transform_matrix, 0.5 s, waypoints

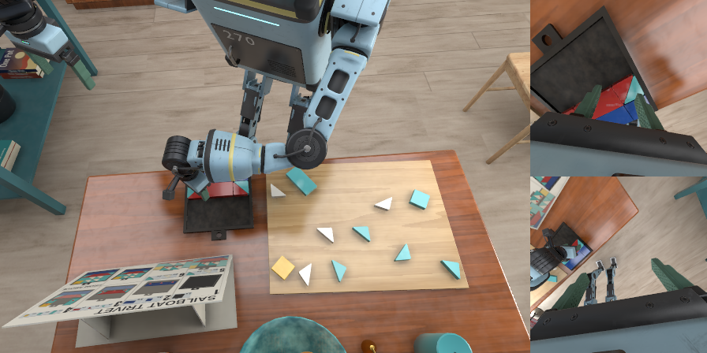R 461 -294 408, 0 0 -100, 0 -100 0, 110. L 479 -40 50, 1 1 -100, -28 -96 -1, 59. Camera 748 328 918, -40 -20 -89, -41 91 -2
right matrix: 1.000 0.001 0.001 0.461 0.001 -1.000 0.002 -0.294 0.001 -0.002 -1.000 0.408; gripper: 0.110
left matrix: 0.960 -0.278 0.006 0.479 -0.278 -0.960 0.012 -0.040 0.002 -0.013 -1.000 0.050; gripper: 0.059

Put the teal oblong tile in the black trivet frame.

right matrix: 1.000 0.000 0.001 0.461 0.000 -1.000 0.001 -0.294 0.001 -0.001 -1.000 0.408
left matrix: 0.999 0.048 0.003 0.439 0.048 -0.999 0.004 0.026 0.003 -0.004 -1.000 0.081
